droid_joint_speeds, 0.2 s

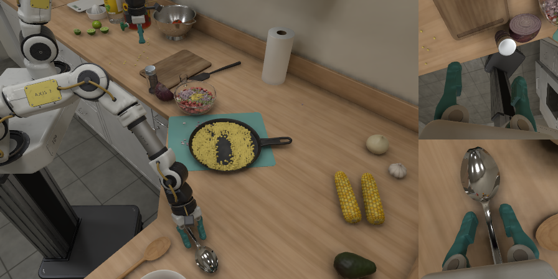R joints -23 76 -43 83 25 18 49, 568 -339 26, 27 -52 -81, -85 -52 5, 32. L joints 26 13 -15 113 4 55 -31, 345 414 250, 0 0 -100, 21 -98 0, 72. Torso joints 805. Camera 601 -722 824, 1 69 -72, 100 -1 0

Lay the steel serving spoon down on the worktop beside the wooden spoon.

[-0.13, -0.29, -0.07, 0.25, -0.05, 0.06, -0.06, 0.55, 0.00, 0.00, 0.00, 0.00, 0.00, 0.00, 0.00, 0.00, 0.000]
